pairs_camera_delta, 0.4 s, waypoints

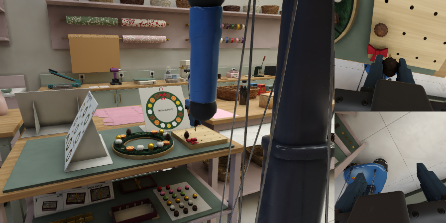R 713 -71 1323, 1 97 24, 100 -3 8, 94. L 142 57 1165, 2 97 24, 91 -12 40, 28. Base. Camera 466, -1 -97 -24

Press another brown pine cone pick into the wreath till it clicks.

R: position x=+0 y=+0 z=+0 | L: position x=-141 y=+9 z=-37 rotation rx=+0.0 ry=+0.4 rz=+0.7 grip=-28 | base forward=+0 left=+0 turn_left=+0.0
